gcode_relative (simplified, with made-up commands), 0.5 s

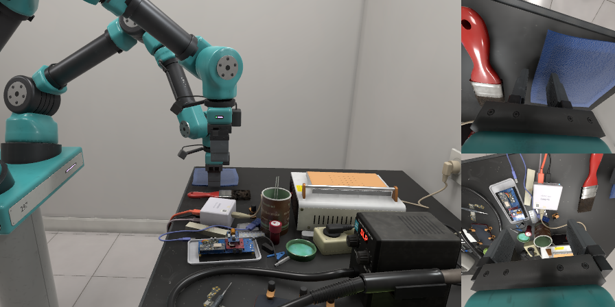R 666 -208 210, 0 0 -100, 0 100 0, 94. L 642 51 20, -1 0 -100, 0 100 0, 34. Camera 681 -981 460, 1 95 -32, 100 -1 1

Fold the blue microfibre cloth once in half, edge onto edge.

T1 G91 G1 X0.0 Y-0.1 Z0.0
T2 G91 G1 X0.1 Y-0.7 Z-6.3 A-0.1 B0.3 C-0.4 S0.0
